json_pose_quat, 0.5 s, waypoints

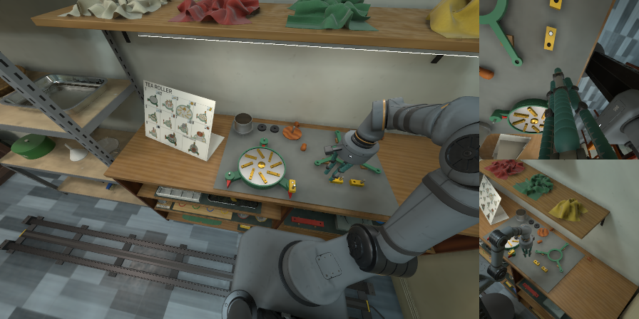R 410 -125 114, -1 1 -100, -55 -84 -1, 23. Base. Camera 12 182 675, 58 11 -81, 18 -98 0
{"arm": {"position": [0.410, -0.125, 0.114], "rotation": [0.005, -0.958, 0.287, 0.005], "gripper": 0.023}, "base": [0.000, 0.000, 0.000]}

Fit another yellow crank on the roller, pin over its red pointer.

{"arm": {"position": [0.445, -0.202, 0.100], "rotation": [0.000, -0.985, 0.173, -0.001]}}
